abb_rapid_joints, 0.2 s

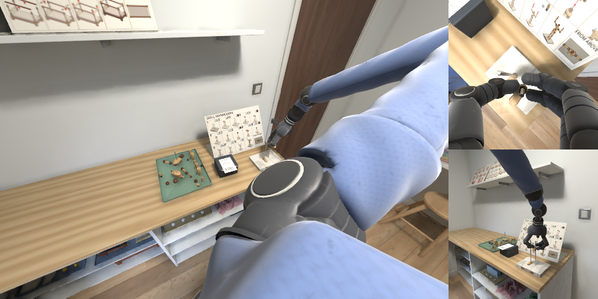R joints 46 128 -86 111 -30 21 166, 274 -863 140, 36 10 -93, 17 -99 -4, 6, tips 0 -17 159, 15 6 159, -15 15 160. Torso joints 718. Base. Head -56 40. Camera 97 -81 724, 43 -63 -64, -83 -56 0
MoveAbsJ [45.8,128.3,-85.5,111.5,-29.7,21.4,165.9], vmax, fine, tool0;
g_MoveTo 5.7;
Set_thumb [0.0,-17.3,159.0];
Set_index [15.2,6.3,159.4];
Set_middle [-15.2,15.5,159.9];
Set_torso [718.0];
Set_base [0.0,0.0,0.0];
Set_head [-56.2,39.8];

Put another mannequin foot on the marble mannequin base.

MoveAbsJ [53.0,129.3,-94.9,110.8,-20.4,23.0,163.1], vmax, fine, tool0;
g_MoveTo 0.0;
Set_thumb [0.0,-15.3,157.8];
Set_index [15.2,6.2,159.5];
Set_middle [-15.2,11.5,157.9];
Set_base [0.0,0.1,0.0];
Set_head [-56.1,39.8];
